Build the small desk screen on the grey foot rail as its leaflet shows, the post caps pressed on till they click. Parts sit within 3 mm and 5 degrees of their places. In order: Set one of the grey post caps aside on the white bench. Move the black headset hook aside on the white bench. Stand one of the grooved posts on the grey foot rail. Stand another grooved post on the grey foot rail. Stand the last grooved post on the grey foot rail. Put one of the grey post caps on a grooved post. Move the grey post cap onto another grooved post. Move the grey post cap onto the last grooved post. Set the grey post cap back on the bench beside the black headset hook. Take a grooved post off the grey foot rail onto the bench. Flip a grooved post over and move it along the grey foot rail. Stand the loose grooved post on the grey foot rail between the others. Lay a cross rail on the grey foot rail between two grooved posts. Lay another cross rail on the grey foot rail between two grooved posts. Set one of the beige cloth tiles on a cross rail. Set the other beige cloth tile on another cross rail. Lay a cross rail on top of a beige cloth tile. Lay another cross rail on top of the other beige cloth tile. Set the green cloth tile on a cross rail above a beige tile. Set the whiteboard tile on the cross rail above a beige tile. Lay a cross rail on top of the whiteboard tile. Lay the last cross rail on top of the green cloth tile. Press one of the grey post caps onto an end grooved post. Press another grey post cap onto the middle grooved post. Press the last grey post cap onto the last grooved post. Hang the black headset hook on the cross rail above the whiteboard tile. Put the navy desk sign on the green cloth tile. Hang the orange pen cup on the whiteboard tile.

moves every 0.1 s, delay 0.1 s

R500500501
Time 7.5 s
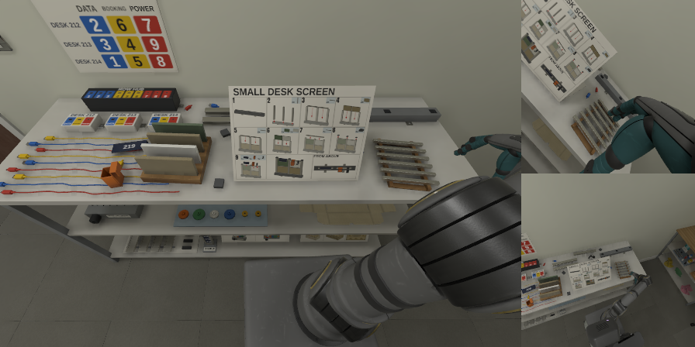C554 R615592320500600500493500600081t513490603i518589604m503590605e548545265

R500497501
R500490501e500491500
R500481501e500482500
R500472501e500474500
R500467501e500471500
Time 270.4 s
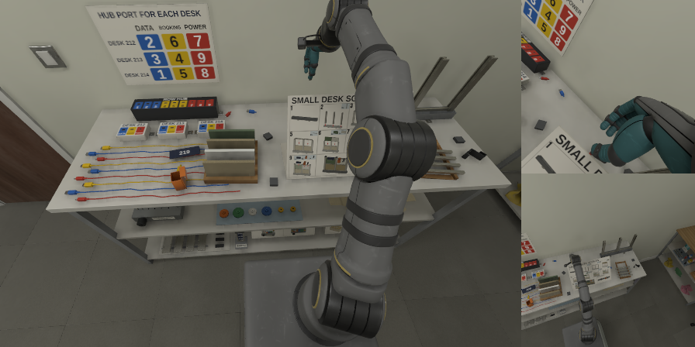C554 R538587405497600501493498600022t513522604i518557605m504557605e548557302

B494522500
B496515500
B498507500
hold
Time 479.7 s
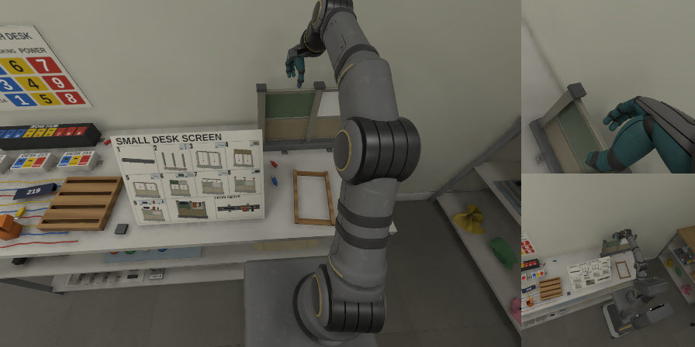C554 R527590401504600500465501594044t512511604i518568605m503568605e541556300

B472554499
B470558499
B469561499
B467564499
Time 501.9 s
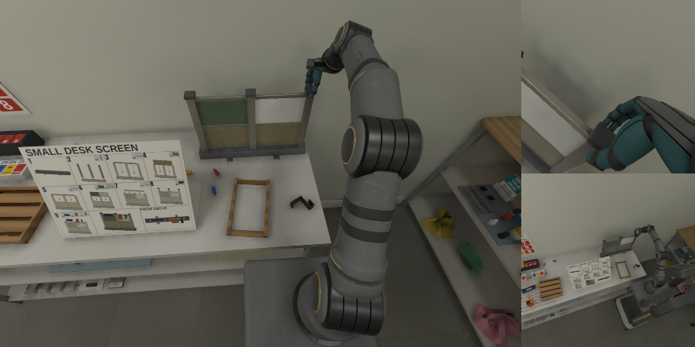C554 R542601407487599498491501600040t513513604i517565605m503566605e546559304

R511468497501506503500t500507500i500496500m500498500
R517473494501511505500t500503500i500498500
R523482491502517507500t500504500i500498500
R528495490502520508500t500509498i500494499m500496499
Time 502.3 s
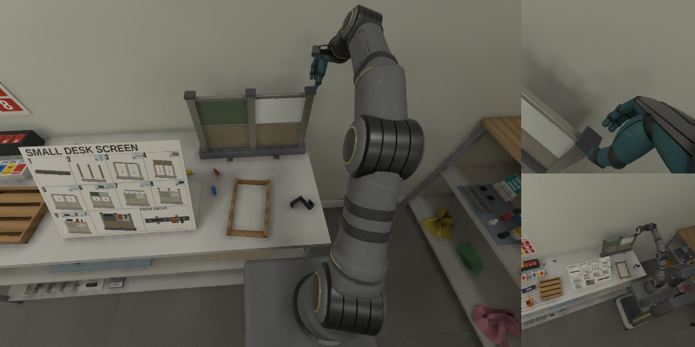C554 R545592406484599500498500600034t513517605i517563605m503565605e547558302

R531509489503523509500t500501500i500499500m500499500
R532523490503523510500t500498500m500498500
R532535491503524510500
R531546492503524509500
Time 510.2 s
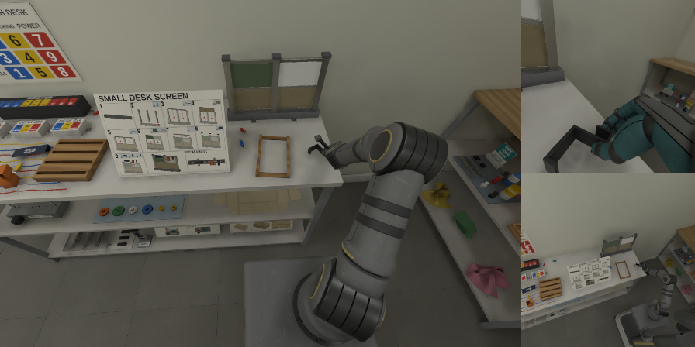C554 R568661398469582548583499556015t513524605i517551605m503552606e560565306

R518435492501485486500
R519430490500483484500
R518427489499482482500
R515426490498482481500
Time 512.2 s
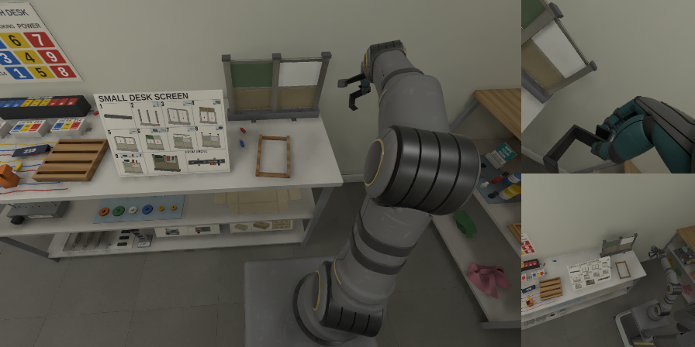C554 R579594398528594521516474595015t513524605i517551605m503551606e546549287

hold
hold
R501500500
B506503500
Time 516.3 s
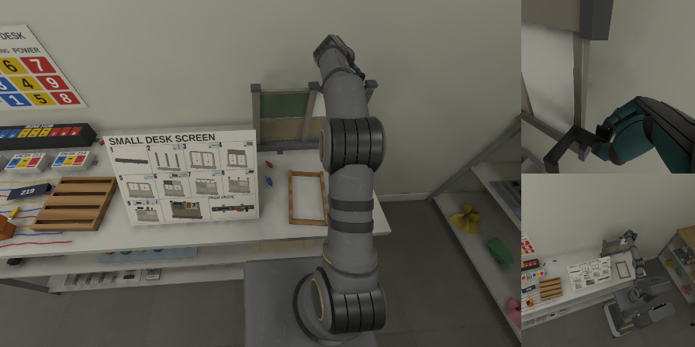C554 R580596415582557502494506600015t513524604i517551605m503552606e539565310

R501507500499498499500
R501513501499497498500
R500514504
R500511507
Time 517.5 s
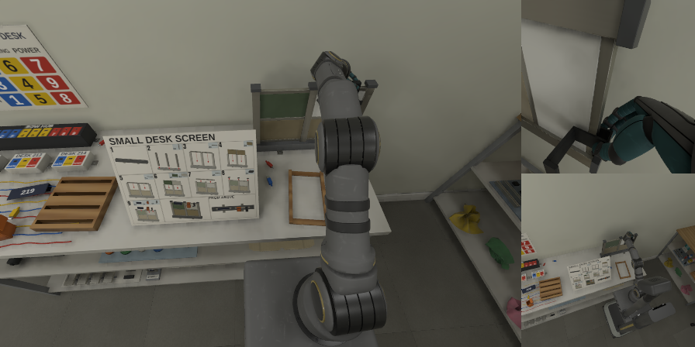C554 R579603416583555507491501600015t512524604i518551606m503551605e537564310

R501500500500500500500
hold
R501500500500500500500t501509498
R501503500502501502500
R501507500503502503500
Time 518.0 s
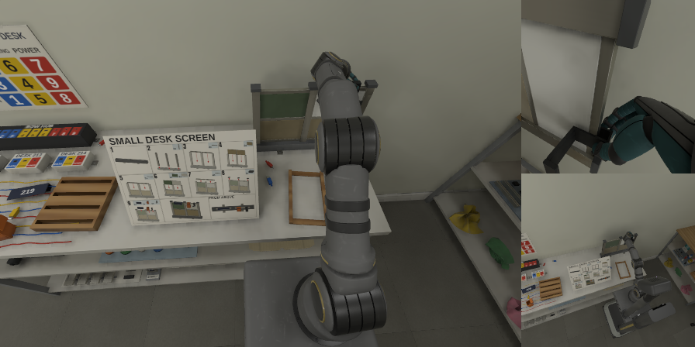C554 R580604416583556507491501600015t512524604i518551606m503551605e537564310

R501510501
R500511501502501502500
R500508501
R500504500
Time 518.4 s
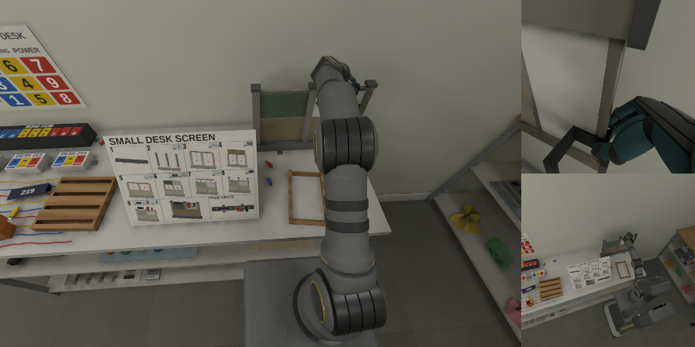C554 R580607416581558507493498600015t513524605i518551606m503551605e536565310

hold
hold
hold
Rt501505499i500497499m500498499
Rt499500500i500499500m500499500
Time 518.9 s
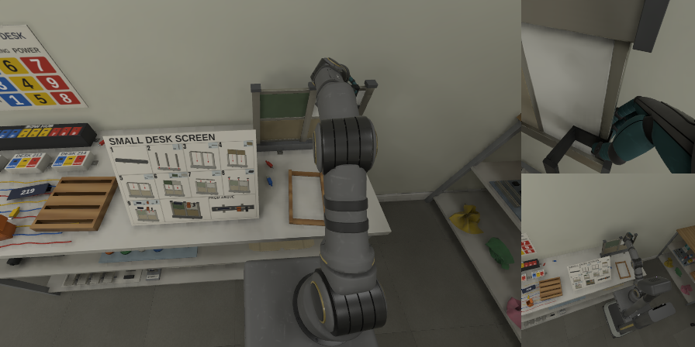C554 R580607416581558507493498600015t513524605i518551606m503551605e536565310

Rt500499500i500501500m500501500
Rt500498500i500502500m500502500
Rt500498500i500503500m500503500
Rt500498500i500503500m500503500
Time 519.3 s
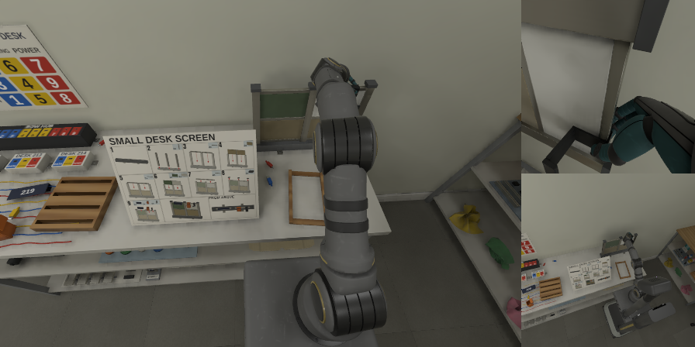C554 R580607416581558507493498600019t513521605i519553606m503553605e536565310

Rt500494500i500509500m500508500
Rt500497500i499507500
hold
hold
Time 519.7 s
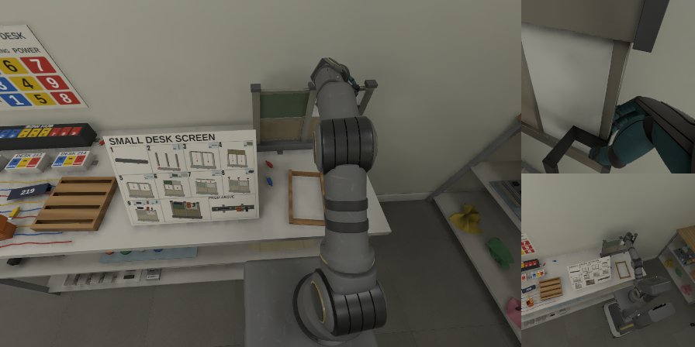C554 R580607416581558507493498600031t512518605i518561606m503561605e536565310

Rm501500500
hold
R496497500
R488491499
R480485498
R474480498
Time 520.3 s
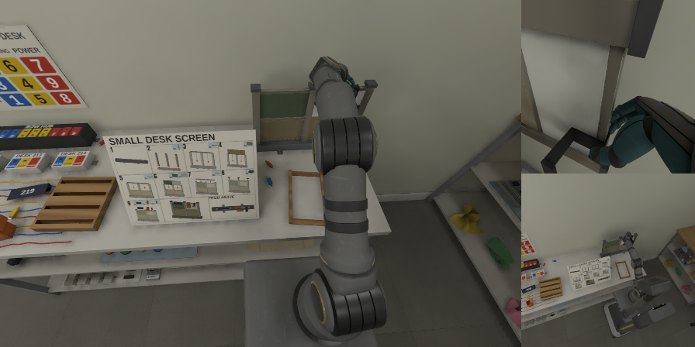C554 R577605416581558507493498600031t513518605i518561606m504561605e535564309

R473475496501499502500t500496500i500504500m500505500
R472468495503497506500t500490500i500510500m500510500
R472464492505496510500t500486500i500514500m500514500
R470462489506495514500
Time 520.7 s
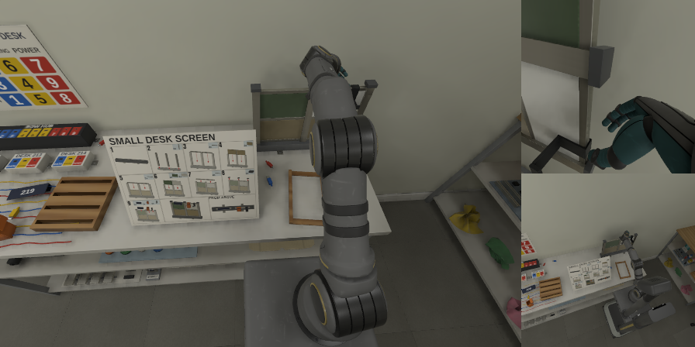C554 R569598415579560509491496600042t512512605i518567606m504567605e534562307

R470467488505494516500
R472475488504495515500
R479485491503496512500
R487492495
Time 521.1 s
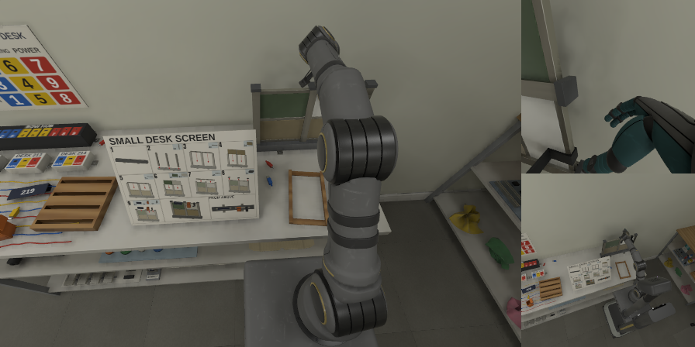C554 R559589412567572518486488598059t512503605i518575606m504575605e535556299

hold
hold
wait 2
B500501500
B499505500
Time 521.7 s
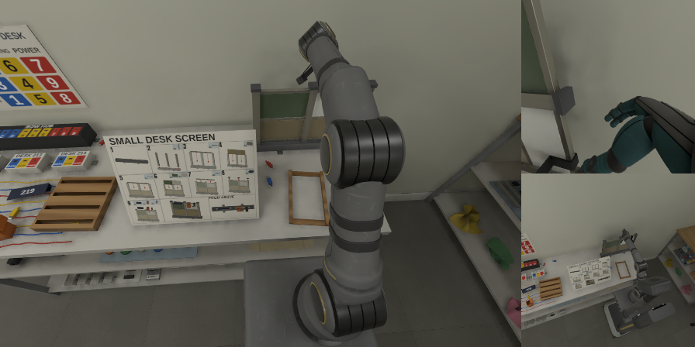C554 R557588411565574519486487598060t512503605i518576606m504575605e536555298

R500500500 B498511500
B497517500
B497522500
B496527500
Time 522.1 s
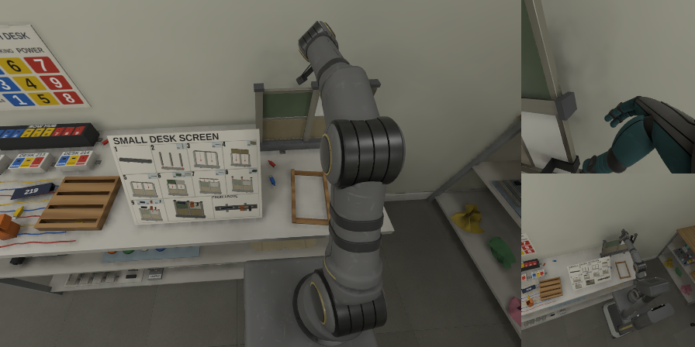C554 R557588411565574519486487598060t512503605i518576606m504575605e534555298

B494533500
B493539500
B492544500
B492548500
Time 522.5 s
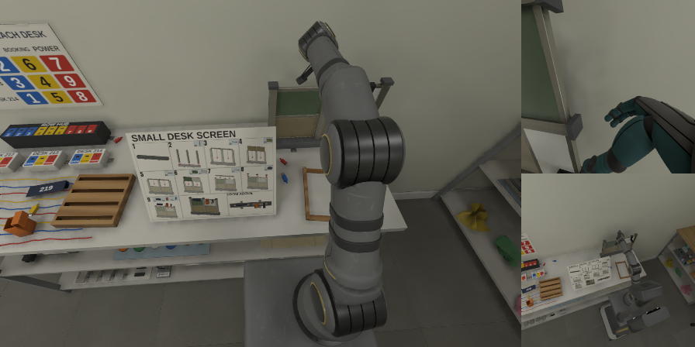C554 R557588411565574519486487598060t512503605i518576606m504575605e533555298

B491552500
B491556500
B490561500
B489564500
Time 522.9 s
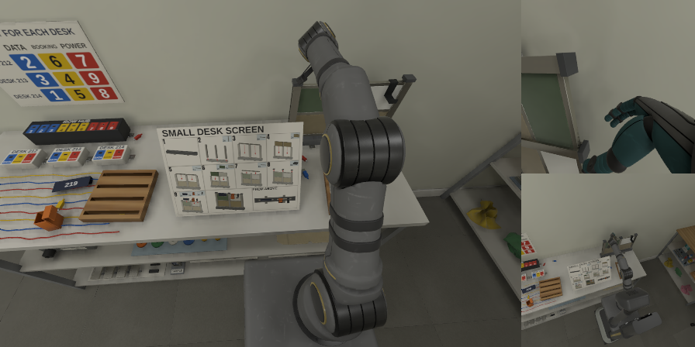C554 R557588411565574519486487598060t512503605i518576606m504575605e532555297

B488567500
B488570500
B488572500
B487574500
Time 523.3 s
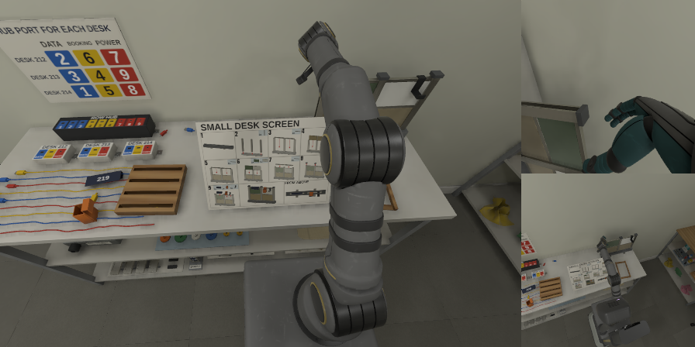C554 R557588411565574519486487598060t512503605i518576606m504575605e532555297

B487575500
B487577500
B487577500
B487577500
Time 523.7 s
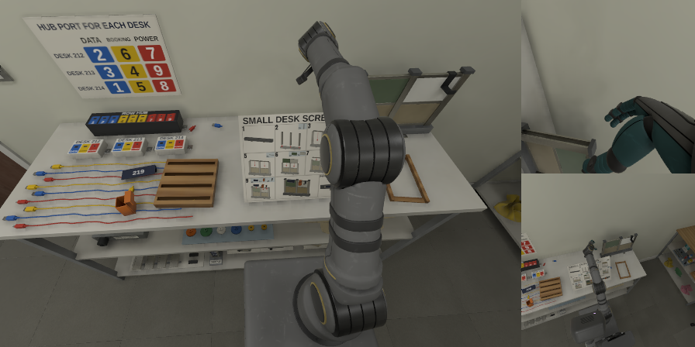C554 R557588411565574519486487598060t512503605i518576606m504575605e532555297

B487577500
B487577500
B487575500
B487573500
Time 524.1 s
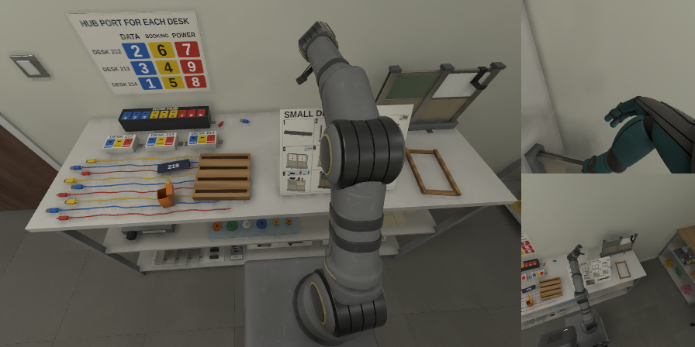C554 R557588411565574519486487598060t512503605i518576606m504575605e532555297

B487571500
B488569500
B489566500
B490563500
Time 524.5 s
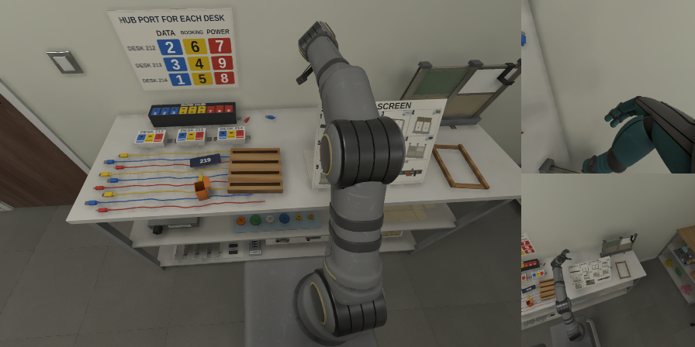C554 R557588411565574519486487598060t512503605i518576606m504575605e533555298

B490559500
B490555500
B491551500
B492547500
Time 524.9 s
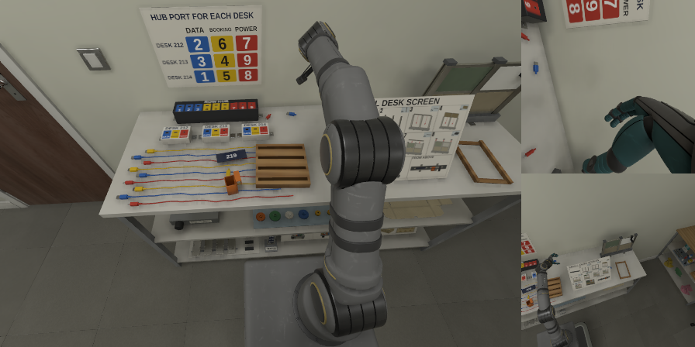C554 R557588411565574519486487598060t512503605i518576606m504575605e533555298

B493542500
B494536500
B495531500
B495526500
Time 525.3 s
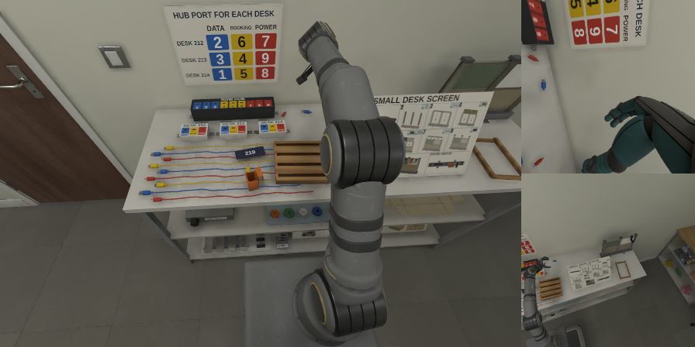C554 R557588411565573519486487598060t512503605i518576606m504575605e536555298

B496520500
B498514500
B499508500
hold
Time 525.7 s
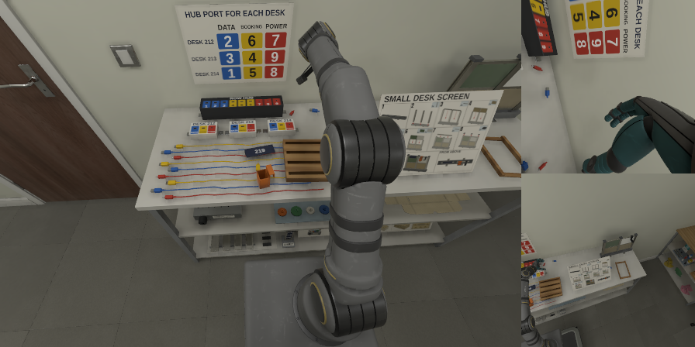C554 R557588411565573519486487598060t512503605i518576606m504575605e536555298

hold
hold
hold
R495502498500498505500
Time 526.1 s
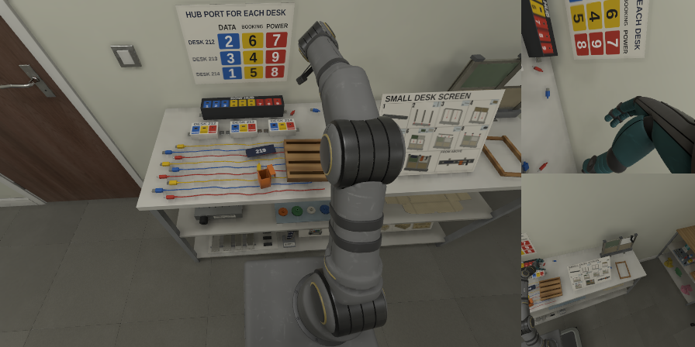C554 R557588411565574519486487598060t512503605i518576606m504575605e536555298

R489506497500497510500
R475516496499495516500
R463527496497495519500
R455539497495495520500
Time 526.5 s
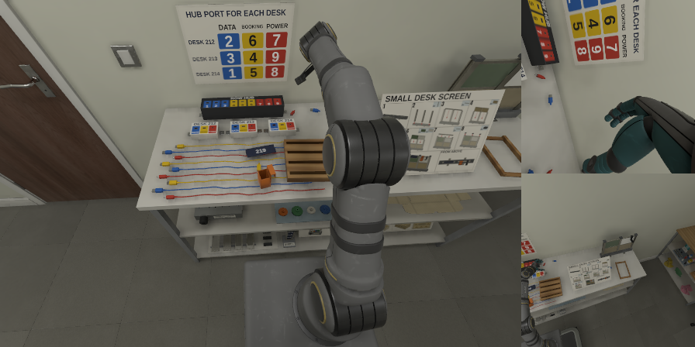C554 R552591410556580520484486598060t512503605i518576606m504575605e537554297

R452546498494495519500
R453552499493495517500
R455556499492496516500
R457557499492496515500
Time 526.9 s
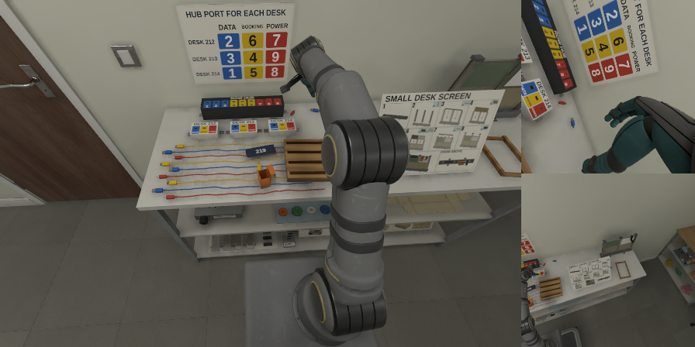C554 R538605409539590518481489598060t512503605i518576606m504575605e536556299

R459559498491497515500
R460559497491497514500
R461560496491497513500
R461560494491497513500
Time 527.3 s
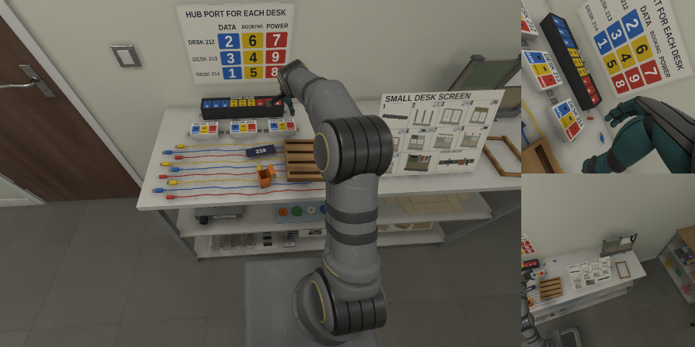C554 R524623408524597510479495598060t512503605i518576606m504575605e534560305

R462560492491498513500
R462559490491498513500
R463558489491498512500
R467552489492498510500
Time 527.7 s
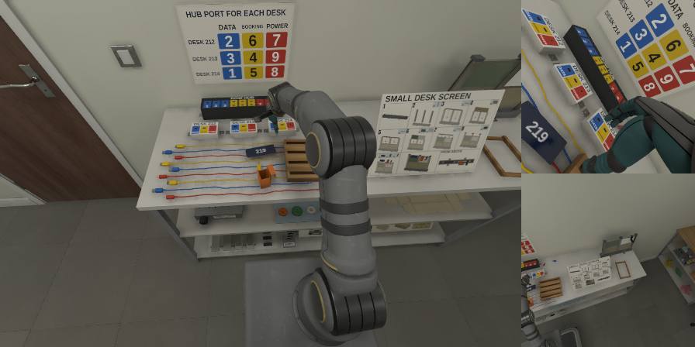C554 R511642406511599501477502597060t512503605i518576606m504575605e533566311

R473543490493499509500
R483528493
hold
R497505498
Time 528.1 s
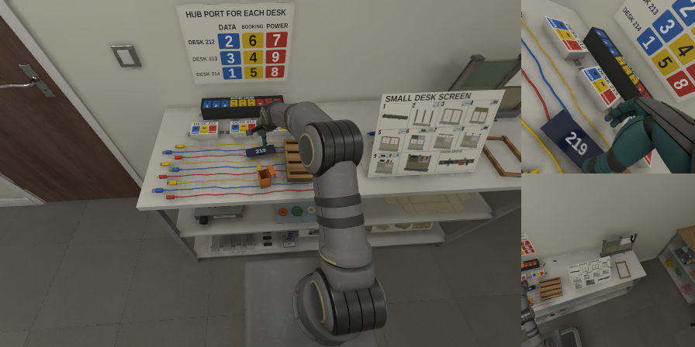C554 R503655402503600493476507597060t512503605i518576606m504575605e532571315

hold
hold
hold
R501510500
R501521500
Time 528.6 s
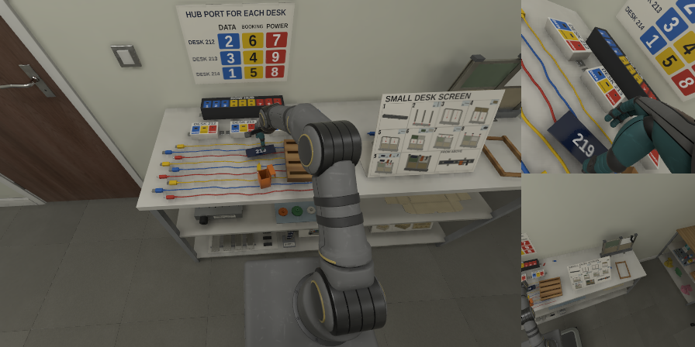C554 R502656402502600493476507597060t512503605i518576606m504575605e532571315

R501529499
R501530499
R501525498
R500520498
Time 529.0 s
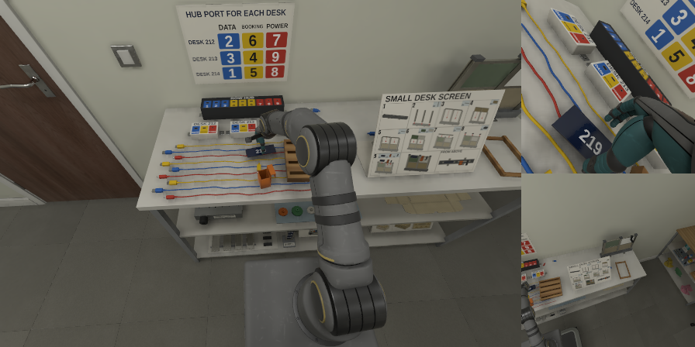C554 R503664402502600493476507597060t512503605i518576606m504575605e531575317

R500513499
hold
hold
Rt500502500m500497500
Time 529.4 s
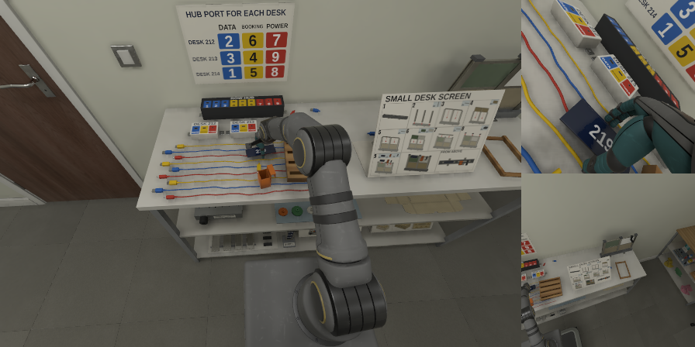C554 R503668402502600493476507597060t512503605i518576606m504575605e531576318

R501500500t500504500i500498500m500495500
hold
Rt500504500m500495500
Rt500504500i500498500m500495500
